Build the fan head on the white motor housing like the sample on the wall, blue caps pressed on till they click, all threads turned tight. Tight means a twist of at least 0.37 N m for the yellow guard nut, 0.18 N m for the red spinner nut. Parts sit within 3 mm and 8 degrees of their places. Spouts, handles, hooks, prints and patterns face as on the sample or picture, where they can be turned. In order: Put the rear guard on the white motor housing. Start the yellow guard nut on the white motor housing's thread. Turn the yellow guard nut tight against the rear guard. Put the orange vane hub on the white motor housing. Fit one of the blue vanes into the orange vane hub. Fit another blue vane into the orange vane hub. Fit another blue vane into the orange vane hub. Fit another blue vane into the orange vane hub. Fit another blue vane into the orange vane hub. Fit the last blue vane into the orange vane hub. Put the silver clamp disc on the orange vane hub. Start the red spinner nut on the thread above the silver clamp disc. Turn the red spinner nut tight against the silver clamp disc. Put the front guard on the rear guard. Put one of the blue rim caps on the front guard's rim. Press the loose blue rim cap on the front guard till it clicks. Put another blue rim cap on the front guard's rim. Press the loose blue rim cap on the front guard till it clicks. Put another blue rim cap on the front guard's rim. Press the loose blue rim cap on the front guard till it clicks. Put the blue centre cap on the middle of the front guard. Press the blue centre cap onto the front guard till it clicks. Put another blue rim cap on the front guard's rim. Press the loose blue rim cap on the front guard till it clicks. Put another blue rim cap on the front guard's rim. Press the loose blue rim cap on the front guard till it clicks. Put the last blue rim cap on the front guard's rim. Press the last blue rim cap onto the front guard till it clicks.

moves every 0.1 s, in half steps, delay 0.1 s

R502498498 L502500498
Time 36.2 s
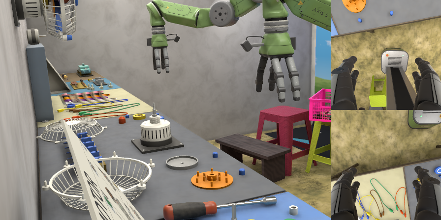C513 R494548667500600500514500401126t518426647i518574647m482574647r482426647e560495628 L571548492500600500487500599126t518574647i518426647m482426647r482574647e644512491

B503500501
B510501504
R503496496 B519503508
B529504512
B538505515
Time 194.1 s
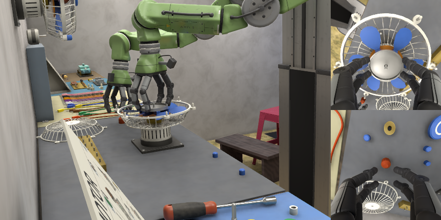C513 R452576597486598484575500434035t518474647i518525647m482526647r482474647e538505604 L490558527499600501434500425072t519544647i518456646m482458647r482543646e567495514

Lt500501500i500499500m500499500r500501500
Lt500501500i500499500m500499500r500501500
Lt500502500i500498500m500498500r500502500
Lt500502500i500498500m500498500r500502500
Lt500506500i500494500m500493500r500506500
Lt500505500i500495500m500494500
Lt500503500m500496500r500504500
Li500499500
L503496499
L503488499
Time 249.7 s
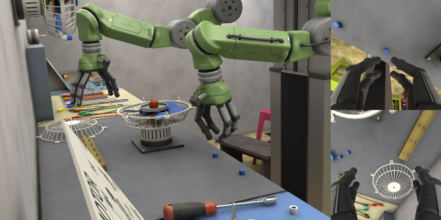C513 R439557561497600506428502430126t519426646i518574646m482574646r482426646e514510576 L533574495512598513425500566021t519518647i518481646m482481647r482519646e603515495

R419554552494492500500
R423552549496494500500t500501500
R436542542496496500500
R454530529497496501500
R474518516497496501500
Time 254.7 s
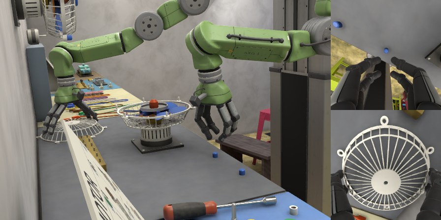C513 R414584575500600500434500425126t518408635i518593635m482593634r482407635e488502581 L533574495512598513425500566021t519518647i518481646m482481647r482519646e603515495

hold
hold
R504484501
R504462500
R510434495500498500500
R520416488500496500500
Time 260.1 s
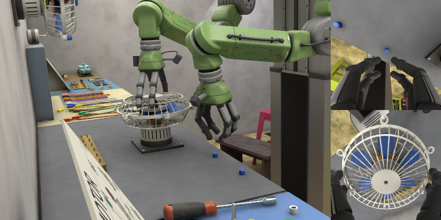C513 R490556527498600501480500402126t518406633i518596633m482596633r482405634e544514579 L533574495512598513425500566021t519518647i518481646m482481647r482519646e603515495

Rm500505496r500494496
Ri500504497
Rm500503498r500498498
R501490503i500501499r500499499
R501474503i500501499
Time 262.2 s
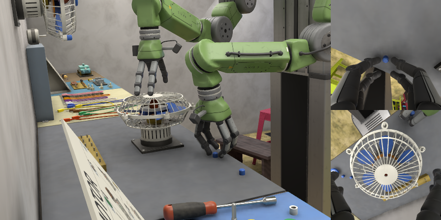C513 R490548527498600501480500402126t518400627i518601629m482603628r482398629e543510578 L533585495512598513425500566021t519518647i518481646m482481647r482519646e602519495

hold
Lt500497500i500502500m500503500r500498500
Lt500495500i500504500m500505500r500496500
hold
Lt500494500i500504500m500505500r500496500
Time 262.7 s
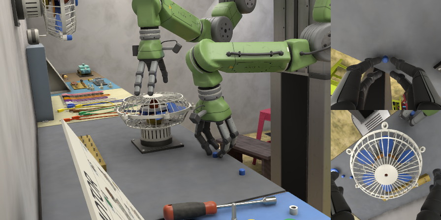C513 R490548527498600501480500402126t518400627i518601629m482603628r482398629e543510578 L532585495511599513425500566017t519516647i518483646m482484647r482517646e602519495

Li500504500m500504500r500496500
Li500504500r500496500
Lt500496498i500503499m500504499r500497499
Lt500493497i500506497m500506497r500495497
Lr500496498
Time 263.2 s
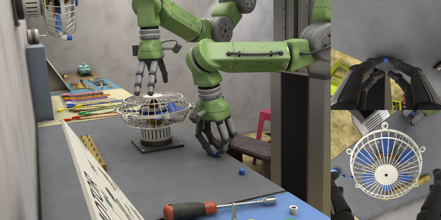C513 R490548527498600501480500402126t518400627i518601629m482603628r482398629e543510578 L532585495511599513425500566011t519513647i518486647m482490646r482512646e602519495

Li500507498m500505498r500496499
hold
hold
R499480504t500506505i500493504m500493504r500506504e501476503 L504484501e500502500
R494462509500504500500t500512510i500487508m500487508r500513508 L504464501
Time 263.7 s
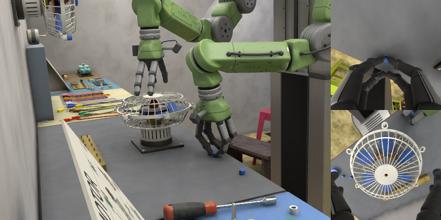C513 R490548527498600501480500402126t518400627i518601629m482603629r482398629e543510578 L533585495511599513425500566010t519512647i518487646m482494644r482508645e602519495

R482462525500514500500t500512510i500487508m500487508r500513508 L499438502t500495499i500506498m500501500r500499500
R467480545502524501500t500512509i500488508m500488508r500512508 L497422503497498501500t500496499i500505498m500499500r500501500
R450490566504534500500t500511508i500489508m500489507r500510507 L491406507
R441498578504540500500t500511507i500488508m500488508r500512508 L481402510497498501500
R438500585504544500500t500510506i500488507m500488507r500513508 L460404519497496501500
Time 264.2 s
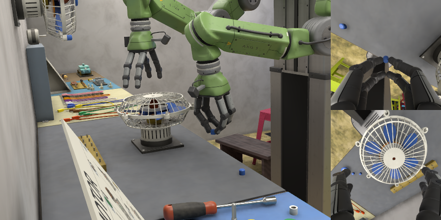C513 R482542537498600502462502407126t518417641i518584641m482585640r482415640e542504579 L531567495510599512424500565010t519512647i518486647m482493645r482509645e602515495

R439504590504546500500t500509504i500487504m500489505r500513505 L440412528497494501500
R442506593506548502500t500507502i500487502m500489503r500513503 L415424542497490501500i500506498r500499500
R447510595506548502500t500506501i500489501m500490502r500511501 L402436552497488501500
R454518596507546503500t500504500i500488500m500488501r500511500 L402448564499486502500
R460526596507544503500t500504500i500488500m500488500r500512500 L413462573499484502500e409476513
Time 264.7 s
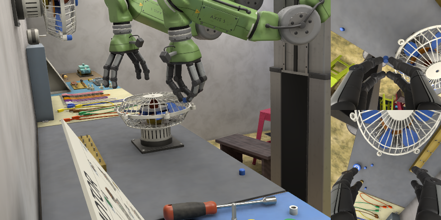C513 R467543560500600506428504431119t518430647i518565647m482568647r482434647e536505581 L512547505508599510419501559010t519512647i518487647m482493644r482509645e584507493

R469534595507544503500t500506500i500488500m500489500r500512500 L435478584499482502500e428484519
R475536596505544504500t500510500i500488500m500489500r500512500e495504517 L460490596502482501500
R482538596507544505500t500510500i500488500m500488500r500512500 L490496606504482501500t500495498m500501500e472502523
R487536598507544505500t500510500i500488500m500489500r500512500 L514498613504484501500i500507497m500502500r500499499e490496524
R493540598507544505500t500509500i500488500m500489500r500512500e496518509 L535502613504484501500r500498499e505504521
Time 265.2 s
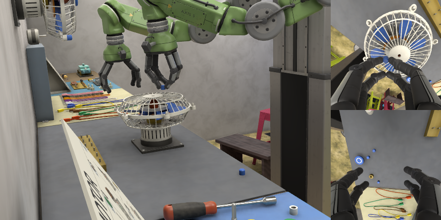C513 R459553585502599511407506464089t518442647i518547647m482550647r482452647e533507585 L500543529507599511411501546010t519512647i518486647m482493645r482508645e566503498

R495536599507544505500t500509500i500488500m500488500r500512500 L545502608504486500500i500508497
R499538601507542505500t500510500i500488500m500488500r500512500 L549512593504488500500
R501538601506542507500t500510500i500488500m500488500r500512500 L542522573505490498500
R504536594506540507500t500510500i500488500m500488500r500512500 L526530543507494498500
R506536584507536505500t500510500i500488500m500488500r500512500 L509530514
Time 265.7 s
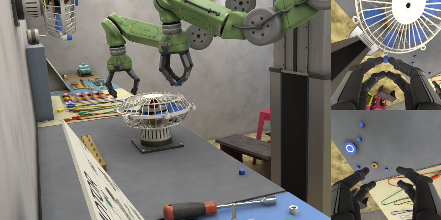C513 R458563612503599514400503502057t518457647i518530647m482534647r482469647e532513589 L510545552506599514407501536009t519512647i518487646m482494645r482508645e568507503

R505546562507526505500t500512500i500495500m500487500r500511500 L503520499504500500500t500496498i500505498m500499500r500501500
R504554538505516504500t500512500i500495500m500494500r500505500
R504550517t500512500i500496500m500494500r500504500
R503536503t500513500 L505500498t500496499
R503518499t500503499i500494498m500493498r500507498
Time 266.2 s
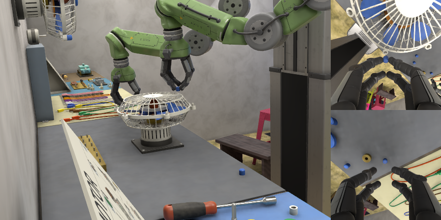C513 R459575624503599517402500519030t518474647i518520647m482521647r482480647e531518592 L510549553506598516407500536010t519512647i518486646m482493645r482509645e568510503

Rt500502500i500499500m500498500r500501500
R503498497500500500500t500501500i500499500m500499500r500501500
Rt500507498i500494498m500494498r500505498
Rt500502500i500501500m500501500r500499500
Rt500502500
hold
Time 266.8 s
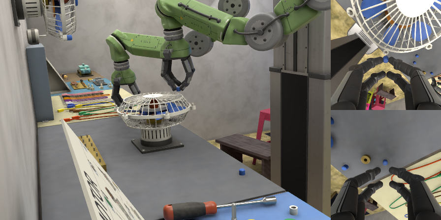C513 R459577624503599517402500519016t518482645i518514645m482515645r482485645e531519592 L511549553506598516407500536010t519512647i518487646m482493645r482509645e569510503

Ri500502501 L503498499
R501498496 L503494497
hold
hold
hold
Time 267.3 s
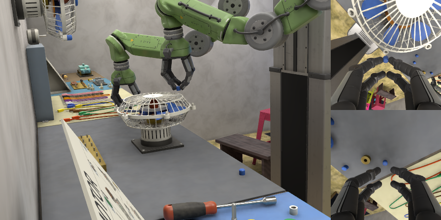C513 R459577623503599517402500519021t518482646i518518647m482518646r482482646e531519592 L511548553506598516407500536010t519512647i518487646m482493645r482509645e569510503

L501508498
L501516498
L501520498
L501520498
L503522499
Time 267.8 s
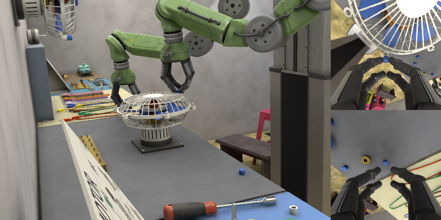C513 R459577623503599517402500519021t518482646i518518647m482518646r482482646e531519592 L510552553506599516407500536010t519512647i518487646m482493645r482509645e569511503

L503520499
L503512499
L503504499
hold
hold
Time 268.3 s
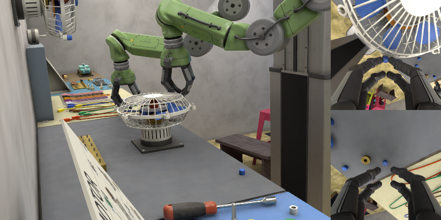C513 R459577623503599517402500519021t518482646i518518647m482518646r482482646e531519592 L510555553506598516407500536010t519512647i518486646m482493645r482509645e569513502

Lt500498499i500503499
Lt500500499i500501500
Lt500501500i500499500m500499500r500501500
Lt500502500i500498500m500498500r500502500
Lt500502500i500497500m500497500r500503500
Lt500503500i500497500m500496500r500504500
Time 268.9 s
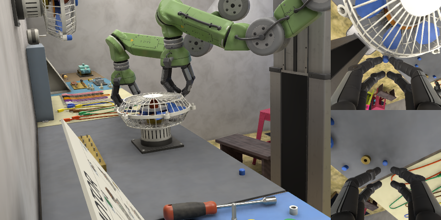C513 R459577623503599517402500519021t518482646i518518647m482518646r482482646e531519592 L510555553506598516407500536013t519514647i518485646m482492645r482510645e569513502

Lt500505500i500496500m500492501r500506501
Lt500504500i500498500
Lm500494501r500505501
Lm500496501r500503501
L505490498499500502500
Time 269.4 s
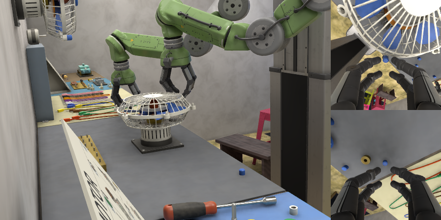C513 R459577623503599517402500519021t518482646i518518647m482518646r482482646e531519592 L510555553506598516407500536022t519519647i518481647m482484646r482516645e569513502

L505476498t500499500
L513476494500506511500
L521490489498516523500
L529506486494522532500
L529512488494522532500
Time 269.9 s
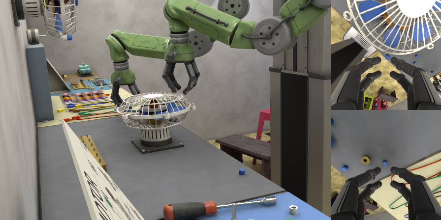C513 R459577623503599517402500519021t518482646i518518647m482518646r482482646e531519592 L513552551497599515410491543021t519518647i518481647m482482646r482518646e573513500

L523510490494516526500
L516506493495512517500
L509502495498506510500
hold
hold
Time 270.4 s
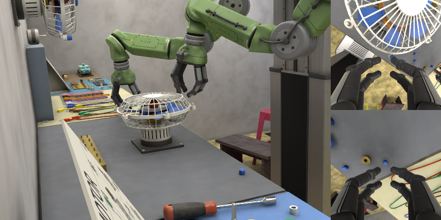C513 R459577623503599517402500519021t518482646i518518647m482518646r482482646e531519592 L516554549481597512418477553021t519518647i518481647m482482646r482518646e583516494

hold
L503504499
L504508500
L504514500
L507520498r500501501
L508526497t500501500
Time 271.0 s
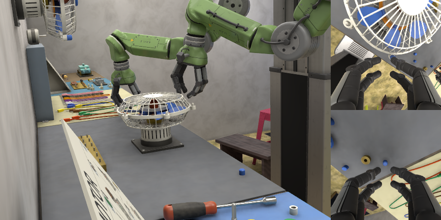C513 R459577623503599517402500519021t518482646i518518647m482518646r482482646e531519592 L516554550480597512418477553020t519518647i518481647m482482646r482518646e584517493

L510532495
L510538495498502495500
L510542495
Lt499499502
L509538495
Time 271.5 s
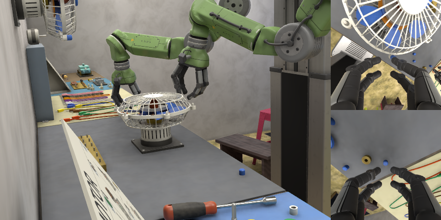C513 R459576623503599517402500519021t518482646i518518647m482518646r482482646e531519592 L516556550477596513420473553022t519519645i518481647m482482646r482519647e585517492

L506526496
L503514497t499498503
L500502500
L499492502
L502482501t500498501
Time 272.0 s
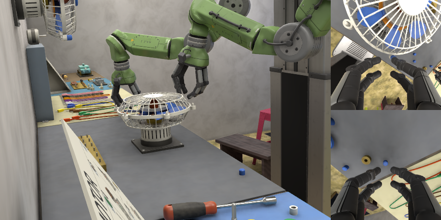C513 R459577623503599517402500519021t518482646i518518647m482518646r482482646e531519592 L516555549478597512419475553022t518519647i518481647m482482646r482519647e584517493

L502476501t500499500
L503482499t500500499
hold
hold
hold
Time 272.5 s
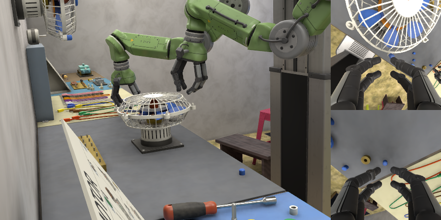C513 R459577623503599517402500519021t518482646i518518647m482518646r482482646e531519592 L516551550481597512419478553020t518518647i518481647m482482646r482519647e583515494

R503518499
R503536499
R504542500
R503532499
R503518499
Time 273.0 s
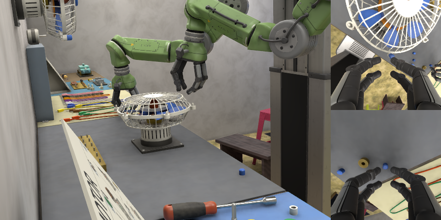C513 R459582623504599517402500519021t518482646i518518647m482518646r482482646e531520592 L516551550481598512418478553020t518518647i518481647m482482646r482519647e583515494

hold
hold
hold
Rt500504500i500495500m500496500r500504500
hold
Rt500504500i500495500m500495500
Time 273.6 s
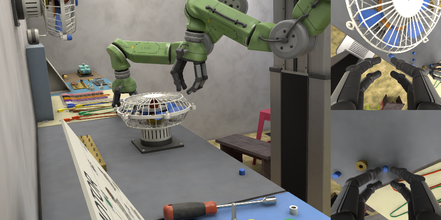C513 R459585623503599517402500519017t518484646i518517647m482517646r482484646e531521592 L516551550481598512418478553020t518518647i518481647m482482646r482519647e583515494

Rt500504500i500495500m500495500r500504500
Rt500501500i500499500m500499500r500500501
Rt500503498i500494497m500495498r500505498
Rt500504498i500493497r500505498
Rt500505498i500492497m500494498r500506498
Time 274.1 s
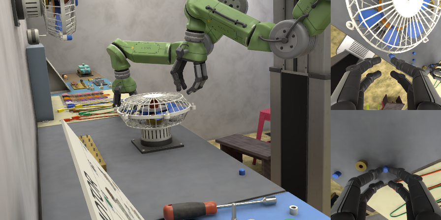C513 R459585623503599517402500519010t518486646i518513646m482511646r482488646e531521592 L516551550481598512418478553020t518518647i518481647m482482646r482519647e583515494

hold
hold
Rm500499500
R503490499 L503486499
R503472499 L503466497
R503452499 L499456476
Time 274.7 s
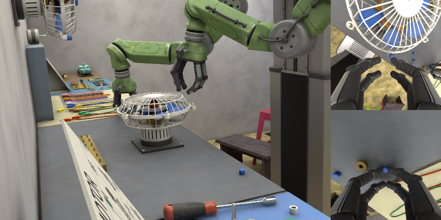C513 R459585623503599517402500519010t518487646i518512646m482507645r482492645e531521592 L516551550481598512418478554020t518518647i518481647m482482646r482519647e583515494

R503432499 L492462443499500497500
R503428488500498500500 L487478413496500494500
R504432469500496500500 L484490399494500493500
R504444446500492500500 L482498392494500493500
R505456427498490499500 L482502392494500493500
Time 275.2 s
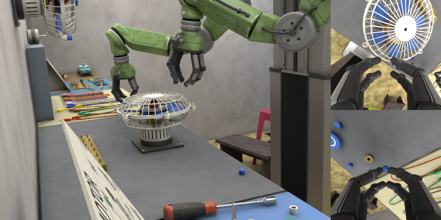C513 R459569621502599517402499518010t518487646i518512646m482507645r482492645e532517591 L513543535484598510418481554020t518518647i518481647m482482646r482519647e585510492

R508462413498486499500 L482502392494500493500
R513464406498486499500 L482502392494500493500
R516462405498484499500 L482502392494498493500
R520462405496484499500 L482504392494500493500
R526460407496484499500 L482506392494500493500e475494503
